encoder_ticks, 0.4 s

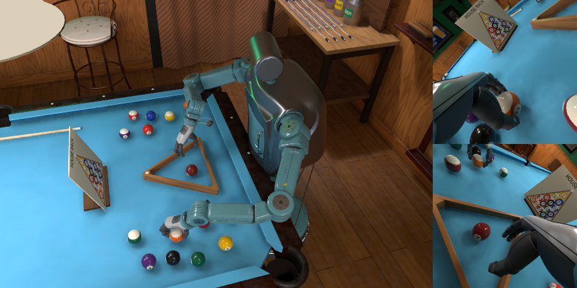R joints 76 25 -71 116 50 -94 58, 456 -41 861, -20 -8 -98, 90 38 -22, 63, tips 15 7 124, 21 86 126, 4 86 126. L joints 63 58 -57 82 79 -51 -14, 598 352 796, 0 0 -100, -87 50 0, 51, tips 15 -13 124, 22 -80 125, 4 -79 125. Torso joints 222. Base. Camera 684 1186 2063, -20 -70 -68, -96 27 1
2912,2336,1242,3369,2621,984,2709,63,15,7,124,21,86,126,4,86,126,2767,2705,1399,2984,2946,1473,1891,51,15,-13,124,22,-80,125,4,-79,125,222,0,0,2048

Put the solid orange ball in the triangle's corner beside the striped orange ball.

2861,2594,1289,3533,2667,1094,2605,64,15,7,124,21,86,126,4,86,126,2817,2732,1417,3082,2965,1384,1909,36,16,-26,123,21,-71,124,4,-74,124,222,0,0,2048
